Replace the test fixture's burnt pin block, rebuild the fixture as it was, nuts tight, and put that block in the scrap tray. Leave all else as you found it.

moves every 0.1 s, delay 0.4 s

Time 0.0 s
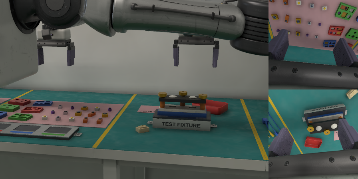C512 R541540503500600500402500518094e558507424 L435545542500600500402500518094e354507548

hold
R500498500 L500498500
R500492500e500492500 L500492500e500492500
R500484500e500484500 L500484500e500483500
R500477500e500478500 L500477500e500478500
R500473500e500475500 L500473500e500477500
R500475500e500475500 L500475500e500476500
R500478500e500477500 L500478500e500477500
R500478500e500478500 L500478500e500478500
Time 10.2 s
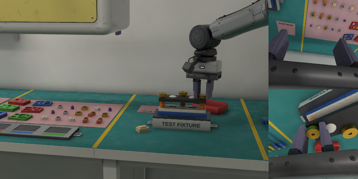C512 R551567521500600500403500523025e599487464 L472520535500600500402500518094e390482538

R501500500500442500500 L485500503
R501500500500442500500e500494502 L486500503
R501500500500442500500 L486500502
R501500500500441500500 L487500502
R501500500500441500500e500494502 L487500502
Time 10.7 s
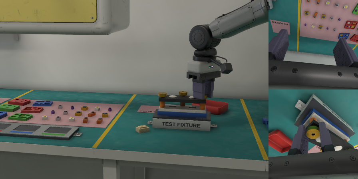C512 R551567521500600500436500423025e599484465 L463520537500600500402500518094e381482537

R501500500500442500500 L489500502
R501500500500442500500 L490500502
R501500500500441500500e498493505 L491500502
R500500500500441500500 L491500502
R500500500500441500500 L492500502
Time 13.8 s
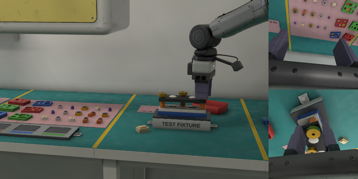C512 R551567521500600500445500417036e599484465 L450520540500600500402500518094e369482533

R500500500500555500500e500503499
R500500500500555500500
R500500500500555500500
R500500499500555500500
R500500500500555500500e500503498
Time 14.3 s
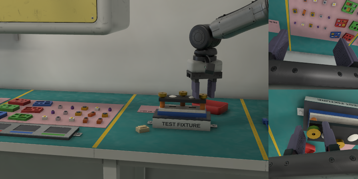C512 R551567521500600500400500496036e599487463 L450520540500600500402500518094e369482533

R500500500500554500500
R500500500500555500500
R500500500500555500500
R500500500500551500478e501503497
R500500500500532500500
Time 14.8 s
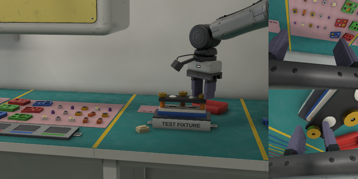C512 R551566521500600500456500590036e599490462 L450520540500600500402500518094e369482533

R500500500500511500500
hold
R500500500500496500500
R500500500500475500500
R500500500500453500500
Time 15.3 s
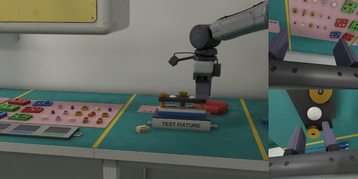C512 R551566521500600500534500594033e599492461 L450520540500600500402500518094e369482533

R500500500500443500500e500493504
R500500500500441500500
R500500500500441500500
R500500500500442500500e500494503
R500500500500441501500
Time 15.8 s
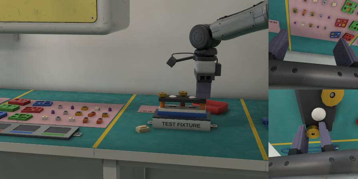C512 R551567521500600500487500599025e599490462 L450520540500600500402500518094e369482533

R500500500500441501500
R500500499500441500500e500493503
R500500499500441500500
R500500500500441500500
R501500500500442500500e500494502
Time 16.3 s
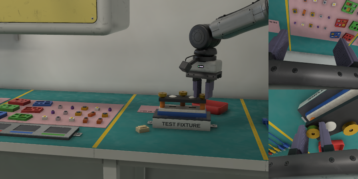C512 R551566521500600500410500543025e599488463 L450520540500600500402500518094e369482533

R501500500500442501500 L500500500
R501500500500442501500
R501500500500441500500e500494502
R501500500500441500500
R501500500500441500500
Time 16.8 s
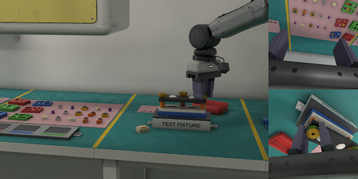C512 R551566521501600500422500438025e599485465 L450520540500600500402500518094e369482533

R501500500500442500500e499493504
R501500500500441500500
R501500500500441500500
R501500500500441500500e499494503
R501500500500442500500
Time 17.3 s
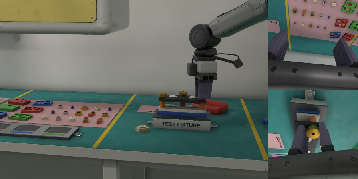C512 R551566521500600500521500402025e598482466 L450520540500600500402500518094e369482533

R500500500500442500500
R500500500500446500512e499494503
R500500500500465500500
hold
hold
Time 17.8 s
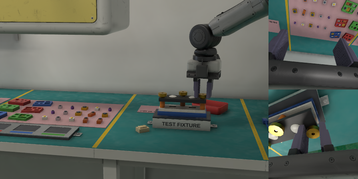C512 R551566521500600500599500486025e598479468 L450520540500600500402500518094e369482533

hold
hold
R500500501500525500500
R500500500500549500500
R500500500500558500500e502504496
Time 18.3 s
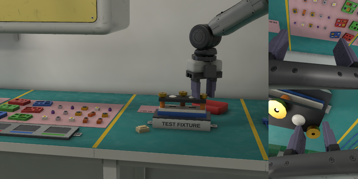C512 R551566521500600500596500528037e597477469 L450520540500600500402500518094e369482533

R500500500500558500500
R500500501500559500500
R500500499500559500500e501505497
R500500499500558500500
R500500500500558500500
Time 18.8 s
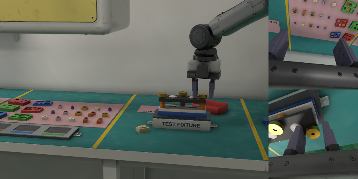C512 R551566521500600500587500450037e598480467 L450520540500600500402500518094e369482533

R500500500500559500500e500503499
R500500500500558500500
R500500500500558500500
R501500500500559500500
R500500500500559500500
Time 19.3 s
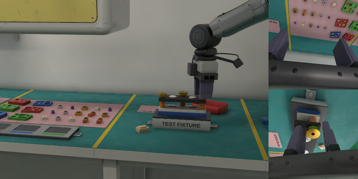C512 R551566521500600500504500400037e598482466 L450520540500600500402500518094e369482533

R500500500500559500500e500503499
R500500500500558500500
R500500500500558500500
R500501500499559500500
R500500500500559500500e500504498
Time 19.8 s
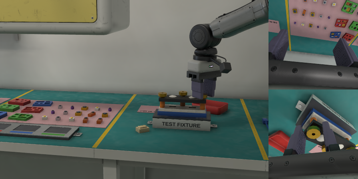C512 R551566521500600500412500452037e599485464 L450520540500600500402500518094e369482533

R500500500500558500500
R500500500500558500500
R500500500500559500500e500504498
R500500500500559500500
R500500500500559500500
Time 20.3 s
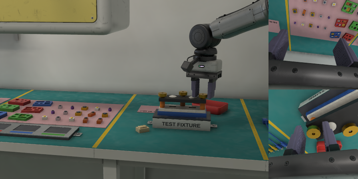C512 R551566521500600500418500557037e599488463 L450520540500600500402500518094e369482533

R500500500500554500478
R500500500500533500500e500501500
R500500500500512500500
hold
R500500500500496500500
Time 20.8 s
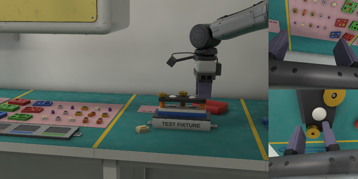C512 R551566521500600500514501599037e599491461 L450520540500600500402500518094e369482533

R500500500500476500500
R500500500500453500500
R500500500500443500500e500494503
R500500500500442500500
R500500500500442500500
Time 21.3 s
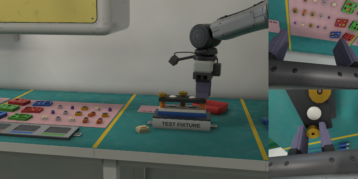C512 R551566521500600500527500596025e599491461 L450520540500600500402500518094e369482533

R500500500500441500500e500494503
R500500500500441500500
R500500499500442500500
R500500499500441501500e501493501
R500500499500441501500
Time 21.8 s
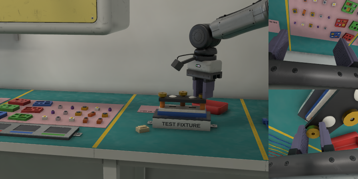C512 R551566521500600499421501561025e599488463 L450520540500600500402500518094e369482533

R500500499500441500500
R501500500500441500500e500495502
R501500500500441500500
R501500500500441500500e500492503
R501500500500441500500
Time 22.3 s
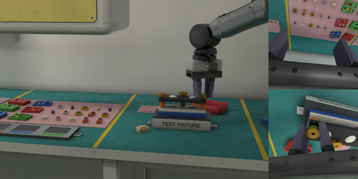C512 R551566521500600500406500467025e599486464 L450520540500600500402500518094e369482533

R501500500500442500500
R501500500500442500500e500494502
R501500500500441500500
R501500500500441500500
R501500500500442500500e500493502
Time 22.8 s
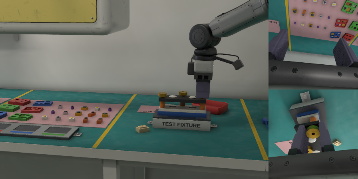C512 R551566521500600500499500400025e598483466 L450520540500600500402500518094e369482533

R501500500500442500500
R501500500500442500500
R500500500500441500500e499494503
R500500500500445500512
R500500500500466500500
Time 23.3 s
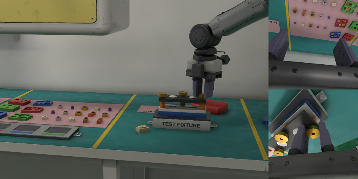C512 R551566521500600500589500455025e598479467 L450520540500600500402500518094e369482533

R500500500500488500500
hold
hold
hold
hold
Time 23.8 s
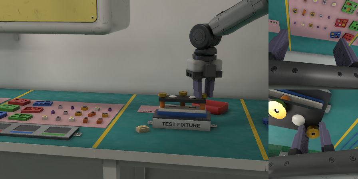C512 R551566521500600500596500527028e598478468 L450520540500600500402500518094e369482533

hold
R500500500500525500500
R500500500500549500500e501502498
R500500500500558500500
R500500501500559500500
R500500500500558500500
R500500499500558500500e501505497
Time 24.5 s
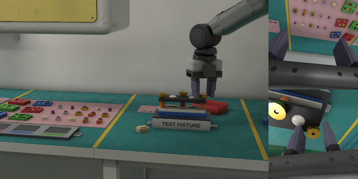C512 R551566521500600500599500513037e598478468 L450520540500600500402500518094e369482533

R500500500500559500500
R500500500500559500500e500503499
R500501500500559500500
R500500500500558500500
R501500500500558500500
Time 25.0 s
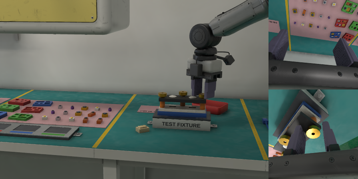C512 R551566521500600500557500418037e598481466 L450520540500600500402500518094e369482533

R500500500500559500500e500503499
R500501500499559500500
R500500501500558500500
R500500500500558500500
R500500499500559500500e500505498
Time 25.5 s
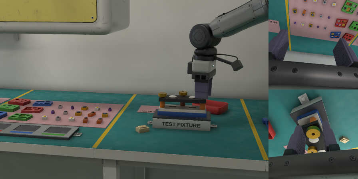C512 R551566521500600500451500413037e599484465 L450520540500600500402500518094e369482533

R500500500500559500500
R500500500500559500500
R500500500500558500500e500504498
R500501500500558500500
R500500500500559500500
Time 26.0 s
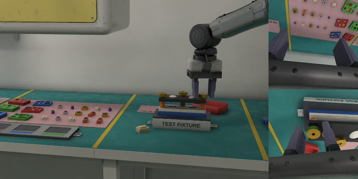C512 R551566521500600500400500506037e599487463 L450520540500600500402500518094e369482533

R500500499500558500500e500504498
R500500500500559500500
R500500501500555500478
R500500500500534500500
hold
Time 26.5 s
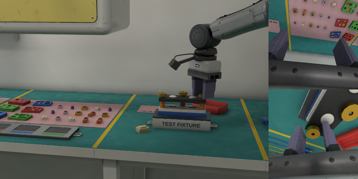C512 R551566521500600500471500596037e599490462 L450520540500600500402500518094e369482533

hold
R500500500500496500500
R500500500500475500500
R500500500500453500500e500494503
R500500500500444500500
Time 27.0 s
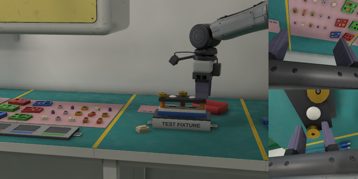C512 R551566521500600500534500594026e599492461 L450520540500600500402500518094e369482533

R500500500500442500500
R500500500500442500500e500492504
R500500500500441500500
R500500500500441500500
R500500500500441500500
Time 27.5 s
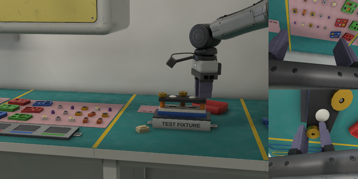C512 R551566521500600500476500597025e599490462 L450520540500600500402500518094e369482533

R500500500500441500500e500493503
R500500500500441500500
R500500500500441500500
R501500500500441500500e500495502
R501500500500442500500
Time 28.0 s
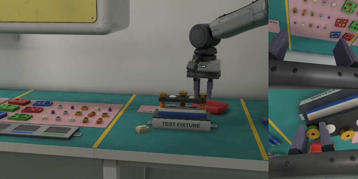C512 R551566521500600500402500522025e599487463 L450520540500600500402500518094e369482533

R501500500500442500500e499493504
R501500500500442500500
R501500500500441500500
R501500500500442500500
R501500500500441500500e499492504
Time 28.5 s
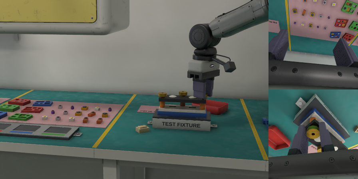C512 R551566521501600500438500422025e599484465 L450520540500600500402500518094e369482533

R501500500500441500500
R501500500500442500500
R501500500500442500500
R500500500500441500500e499495503
R500500500500441500500
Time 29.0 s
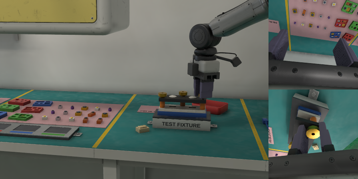C512 R551566521500600500542500409025e598481466 L450520540500600500402500518094e369482533

R500500500500445500512
R500500500500466500500e499494503
R500500500500488500500
hold
hold
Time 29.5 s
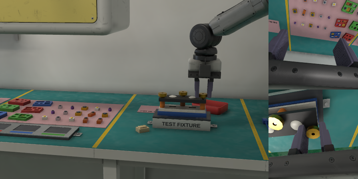C512 R551566521500600500600500498025e598478468 L450520540500600500402500518094e369482533

hold
hold
hold
R500500500500525500500
R500500500500549500500
R500500500500558500500
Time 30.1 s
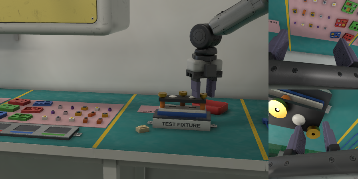C512 R551566521500600500596500528037e597477469 L450520540500600500402500518094e369482533

R500500500500558500500e501505497
R500500500500558500500
R500500500500559500500
R500500500499559500500e500504499
R500500500499558500500
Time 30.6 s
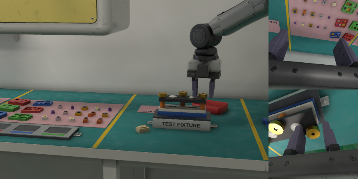C512 R551566521500600500591500459037e598479467 L450520540500600500402500518094e369482533

R500500501500558500500
R501501500500558500500e501504497
R501500499500559500500
R500499500500559499500
R499500500499558500500
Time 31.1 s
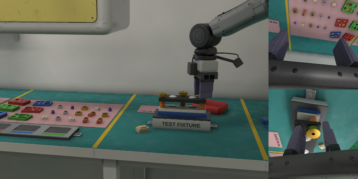C512 R551566521500600500505500400037e598482466 L450520540500600500402500518094e369482533

R499501500499559500500e500504499
R500500500500559500500
R500500500500558500500
R500500500500558500500e501504497
R500500500500558500500
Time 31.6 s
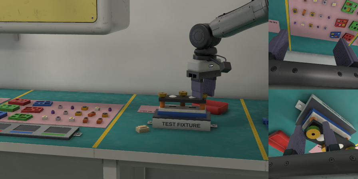C512 R551566521500600499407500462037e599485464 L450520540500600500402500518094e369482533

R500500500500558500500
R500500500500559500500e500504498
R500500500500559500500
R501500500500558500500
R501500500500558500500e500505497
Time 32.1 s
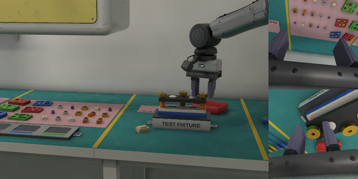C512 R551566521500600500418500557037e599488463 L450520540500600500402500518094e369482533

R500500500500555500478
R500500500500534500500
hold
R500500500
R500500500500496500500
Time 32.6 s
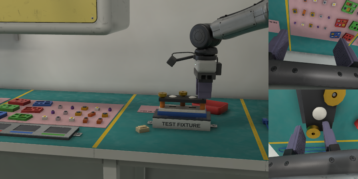C512 R551566521500600500515500599037e599491461 L450520540500600500402500518094e369482533

R500500500500475500500
R500500500500453500500e500493504
R500500500500444500500
R500500500500442500500
R500500500500441500500
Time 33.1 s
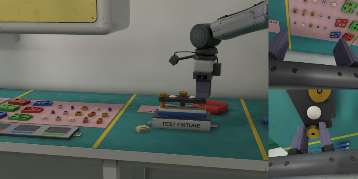C512 R551566521500600500527500596026e599491461 L450520540500600500402500518094e369482533

R500500499500441500500e500493503
R500500499500441500500
R500500499500442500500
R500500499500442500500e500493503
R500500499500441500500
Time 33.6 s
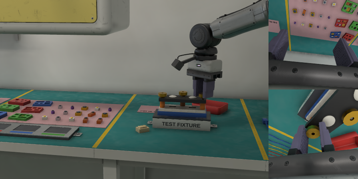C512 R551566521500600500421500561026e599488463 L450520540500600500402500518094e369482533

R500500499500441500500
R501500499500442500500
R501500499500442500500e499493504
R501500499500441500500
R501500499500441500500
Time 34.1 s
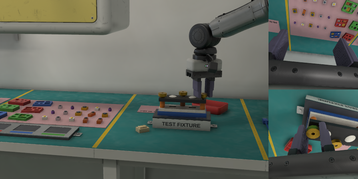C512 R551566521500600500406500466026e599486464 L450520540500600500402500518094e369482533

R501500500500441500500
R501500500500441500500e499492504
R501500500500442500500
R501500500500442500500
R501500500500442500500
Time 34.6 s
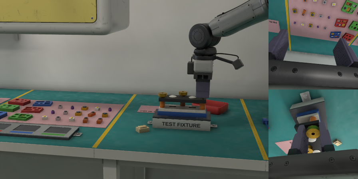C512 R551566521500600500489500401026e599483465 L450520540500600500402500518094e369482533

R501500500500441500500e499495503
R501500501500441500500
R500500501500442500500e498493505
R500499501501446500500
R500498501500466500500
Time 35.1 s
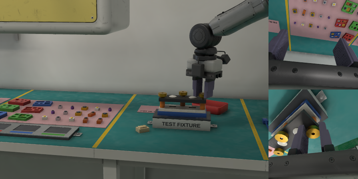C512 R551566521500600500584500446026e598480467 L450520540500600500402500518094e369482533

R500497500500488500500
R500497500
R500497500
R500498500
hold
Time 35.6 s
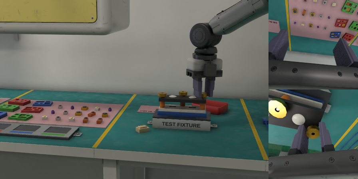C512 R551565521500600500596500528026e598477468 L450520540500600500402500518094e369482533

hold
R500493500
R500486500
R500480500500501500500
R498478501500502500500
R490482502500509500500
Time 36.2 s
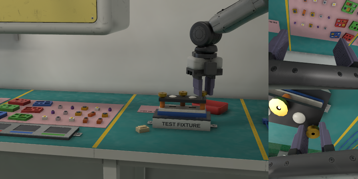C512 R551564521500600500596500528026e598477468 L450520540500600500402500518094e369482533

R480488505500518500500
R470493507500531500500e488497522
R464497508500543500500
R464501508500550500500
R467503507500553500500
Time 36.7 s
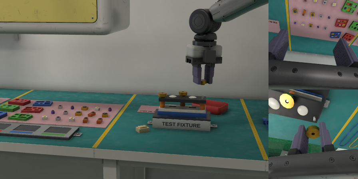C512 R550555521500600500598500522026e599473466 L450520540500600500402500518094e369482533

R470505506500554500500e484510521
R472506506500554501500e483510520
R474507506500554501500e483512518
R474508505500554500500e485512516
R475510505500554500500e483515516
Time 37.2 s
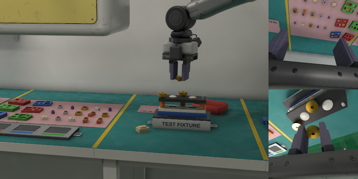C512 R532554525500600500584500445026e591475479 L450520540500600500402500518094e369482533

R476511505500554500500e483518514
R477512505500554500500e484518512
R477514505500554500500e482519512
R477518504500554500500e482523510
R478521504500554500500e482525508
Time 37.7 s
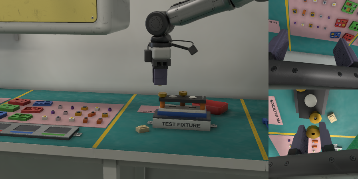C512 R517558528500600500497500400026e582482489 L450520540500600500402500518094e369482533

R479527504500554500500e481528506
R482532504500552500500e481531503
R487537503500543500500e484529500
R493538501501531500500
R497531500501516500500
